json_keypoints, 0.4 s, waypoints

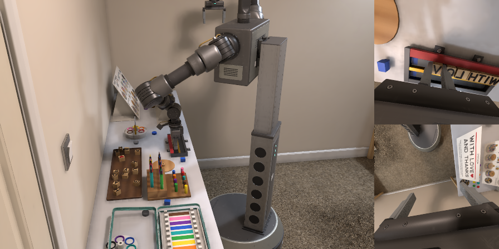R 342 -352 1389, 0 0 -100, 84 54 0, 110. L 320 245 807, 0 0 -100, 54 -84 0, 21. Base. Camera -449 1698 1706, 39 -82 -42, -90 -43 -1
{"right": {"points": [342.5, -351.3, 1509.2, 287.6, -386.7, 1389.4, 397.4, -317.1, 1389.1]}, "left": {"points": [320.4, 245.0, 926.8, 331.4, 227.7, 806.8, 309.3, 262.0, 806.8]}, "base": [0.0, 0.0, 0.000]}

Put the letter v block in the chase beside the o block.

{"right": {"points": [342.6, -351.3, 1509.2, 287.7, -386.6, 1389.3, 397.5, -317.1, 1389.0]}, "left": {"points": [320.3, 245.2, 931.7, 335.4, 221.6, 811.7, 305.2, 268.4, 811.6]}, "base": [0.1, 0.0, 0.000]}
